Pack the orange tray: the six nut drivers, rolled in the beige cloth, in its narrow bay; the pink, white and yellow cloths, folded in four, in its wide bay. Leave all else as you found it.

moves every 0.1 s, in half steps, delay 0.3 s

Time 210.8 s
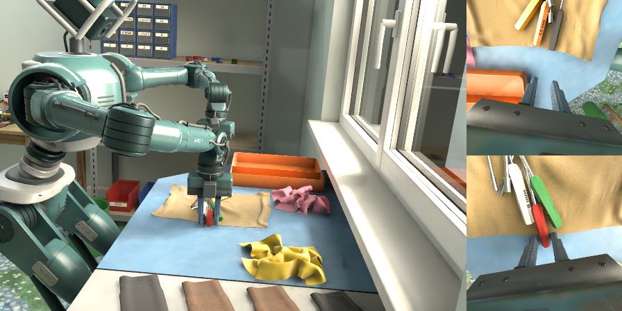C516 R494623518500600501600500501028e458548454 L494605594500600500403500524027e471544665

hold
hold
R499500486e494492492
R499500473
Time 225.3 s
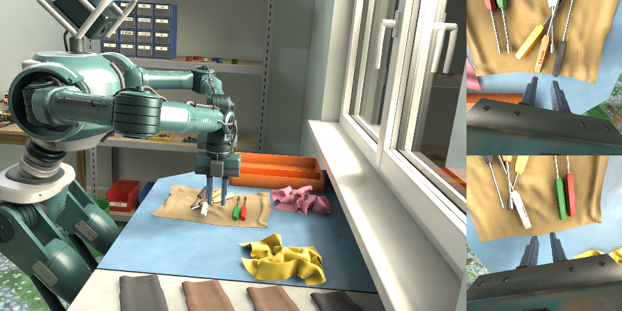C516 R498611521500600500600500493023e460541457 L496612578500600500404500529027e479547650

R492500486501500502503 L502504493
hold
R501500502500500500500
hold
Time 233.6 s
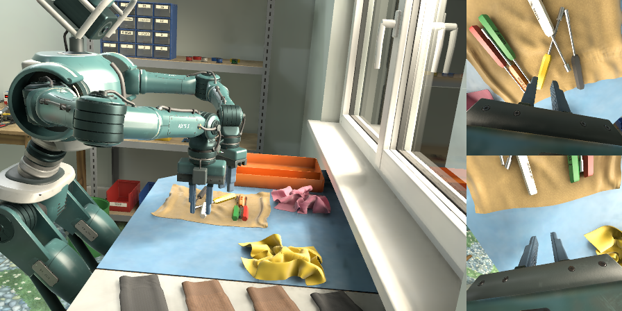C516 R489611506500600500600500493026e448542445 L504616564500600500430500571026e484550635

L498524491500504500500
L498522491
L498518494500502500500
L499510498
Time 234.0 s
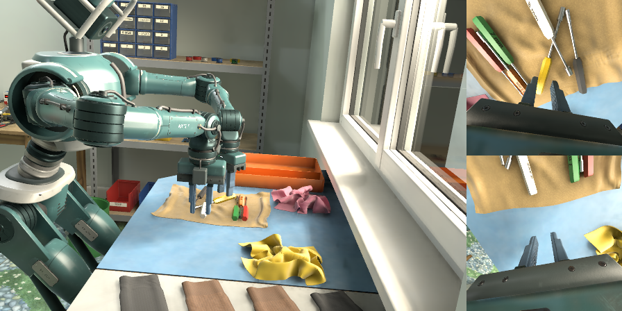C516 R489611506500600500600500493026e448542445 L504619563500600500431500572026e484552634

hold
hold
L500500500500500500473
hold
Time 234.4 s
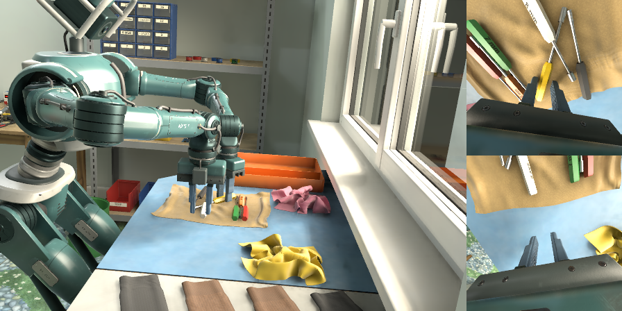C516 R489611506500600500600500493026e448542445 L503623561500600500432500573026e484554632

hold
hold
hold
hold
L501490502505500494500
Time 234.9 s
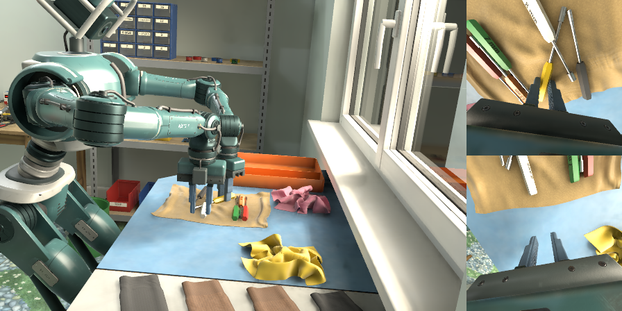C516 R489611506500600500600500493026e448542445 L503623561500600500432500573016e484554632

L501482502512500489500
L501480502513500488500
L502482503510500487500
L505482504510500490500
L505486504508500494500
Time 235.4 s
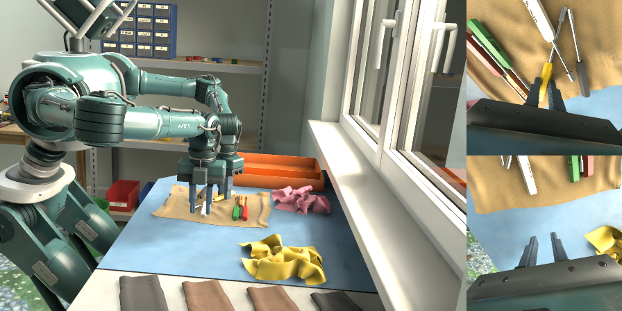C516 R489611506500600500600500493026e448542445 L504621562504600504432500573016e485552631

L509492508505500496500
L514498512
L519498515
L523498517
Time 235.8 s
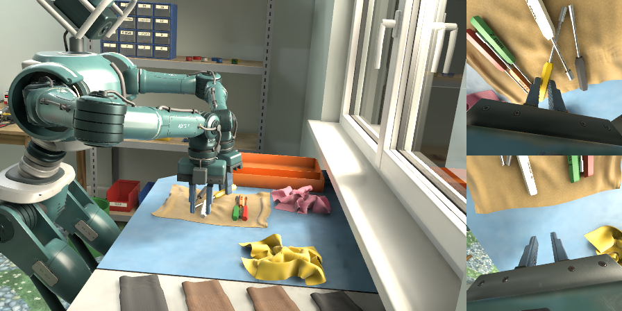C516 R489611506500600501600500493026e448542445 L505617562512599511432500573016e485548628

L525498519
L524500522
L523500523
L520498523499500498500
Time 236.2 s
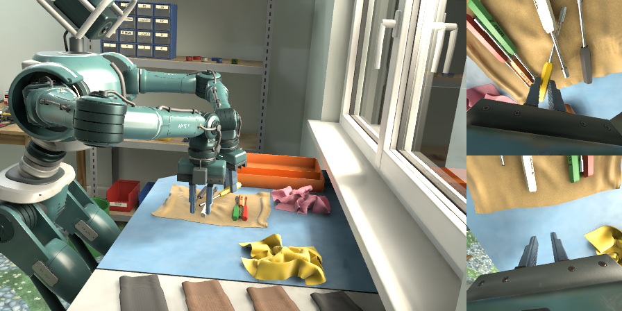C516 R489611506500600500600500493026e448542445 L508617565512599512432499574016e485548630

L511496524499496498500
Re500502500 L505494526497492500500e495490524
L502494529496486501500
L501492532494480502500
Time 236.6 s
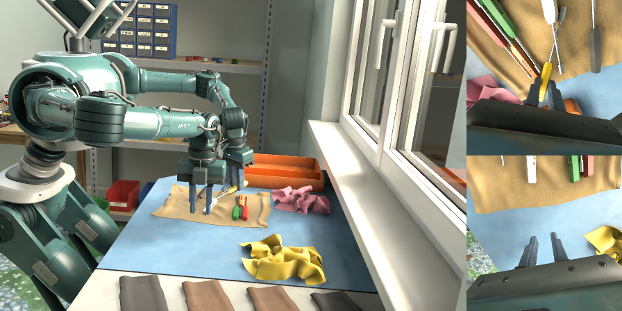C516 R489611506500600501600500493026e448542445 L513617570512599512432500573016e484548634

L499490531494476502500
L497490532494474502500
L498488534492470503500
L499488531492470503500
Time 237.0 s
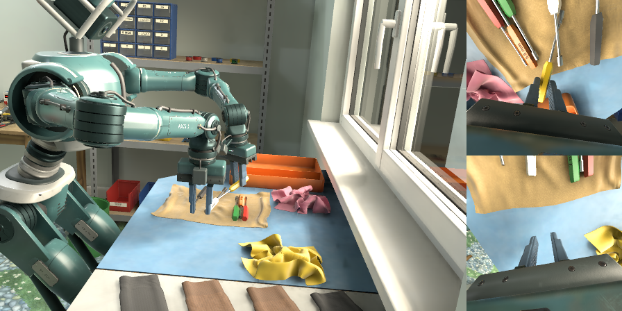C516 R489611506500600500600500493026e448542445 L514615577511599510425502566018e483547640

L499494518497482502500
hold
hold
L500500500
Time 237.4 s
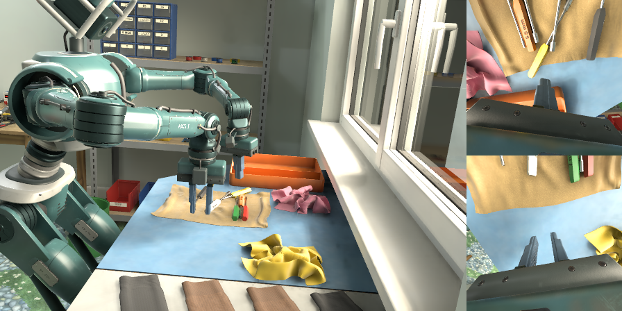C516 R489611506500600501600500493026e448542445 L514613584508600506412504548000e480547648

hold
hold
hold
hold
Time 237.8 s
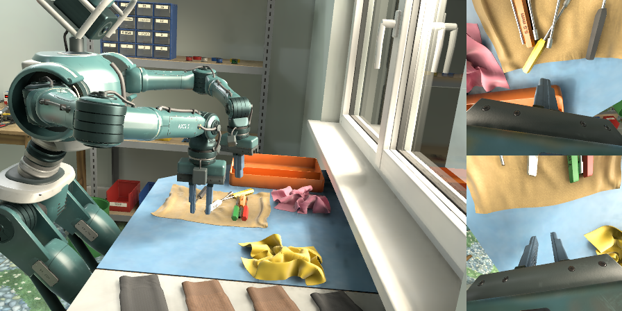C516 R489611506500600501600500493026e448542445 L514613584507600506411503546000e480547648

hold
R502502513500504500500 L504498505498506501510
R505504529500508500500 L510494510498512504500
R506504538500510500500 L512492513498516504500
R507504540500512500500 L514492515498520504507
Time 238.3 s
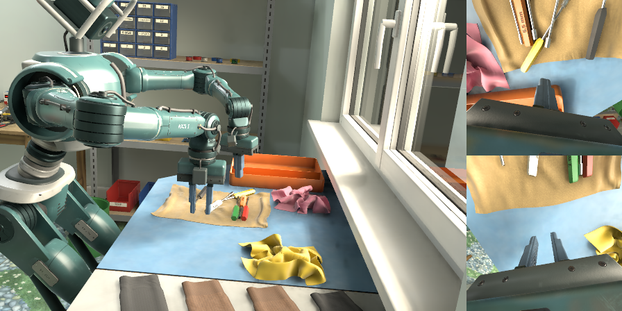C516 R489611506500600500600500493026e448542445 L514613584507600507411503546000e480547648

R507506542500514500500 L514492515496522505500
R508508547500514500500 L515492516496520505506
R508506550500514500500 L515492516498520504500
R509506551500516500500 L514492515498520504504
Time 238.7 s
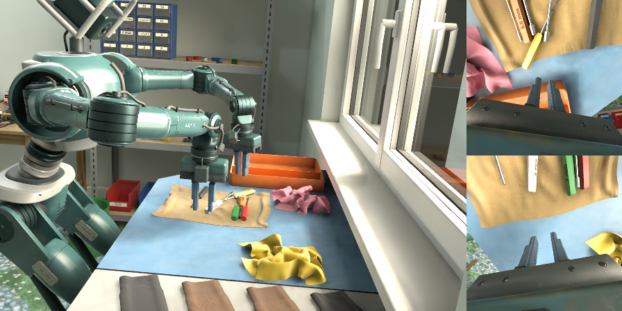C516 R491612514500600500599500485026e453543449 L516611587505600504417501556017e479546650

R509506551500516500500e532496541 L512492513497518502500
R509506551502514499500 L510494510497514502500
R508506550502514499500 L505496506498508501500
R506506548501514502500
